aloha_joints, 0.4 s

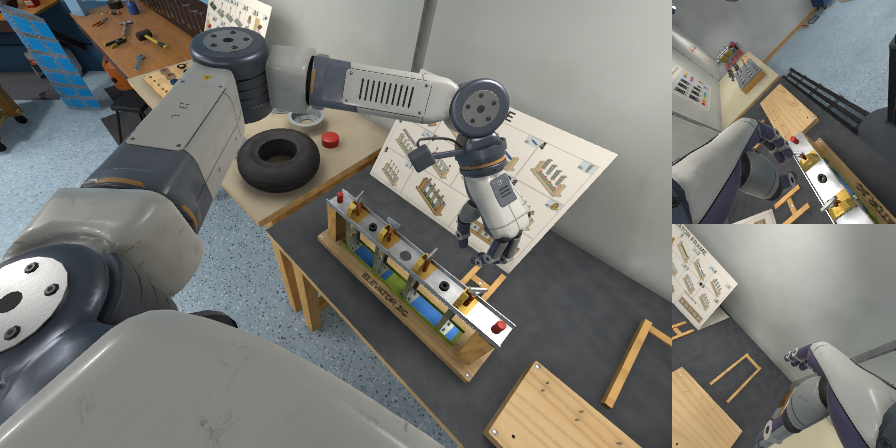R joints 115 90 -66 108 -86 102 -161, 392 -470 557, 0 0 -100, 100 0 0, 96, tips 15 -12 123, 21 106 124, 4 106 125, -13 107 122, -28 104 102. L joints 93 31 -95 98 121 -62 -55, 459 5 297, 0 0 -100, 40 92 1, 18, tips 16 -31 124, 23 -63 125, 6 -64 125, -10 -40 66, -21 -39 59. Torso joints 861. Base. Camera 113 42 706, 51 34 -79, 56 -83 0
[1.615, 0.533, -1.656, 1.713, 2.108, -1.084, -0.952, 0.18, 0.016, -0.031, 0.124, 0.023, -0.063, 0.125, 0.006, -0.064, 0.125, -0.010, -0.040, 0.066, -0.021, -0.039, 0.059, 2.001, 1.568, -1.144, 1.883, -1.506, 1.772, -2.818, 1.00, 0.015, -0.012, 0.123, 0.021, 0.106, 0.124, 0.004, 0.106, 0.125, -0.013, 0.107, 0.122, -0.028, 0.104, 0.102, 0.861, 0.000, 0.000, 0.000]

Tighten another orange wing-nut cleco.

[1.765, 0.688, -1.792, 1.930, 1.876, -0.807, -0.323, 0.21, 0.015, -0.029, 0.125, 0.024, -0.064, 0.125, 0.006, -0.065, 0.125, -0.010, -0.040, 0.066, -0.021, -0.039, 0.059, 2.003, 1.567, -1.145, 1.882, -1.506, 1.774, -2.819, 1.00, 0.015, -0.012, 0.123, 0.021, 0.106, 0.124, 0.004, 0.106, 0.125, -0.013, 0.107, 0.122, -0.028, 0.104, 0.102, 0.861, 0.000, 0.000, 0.000]
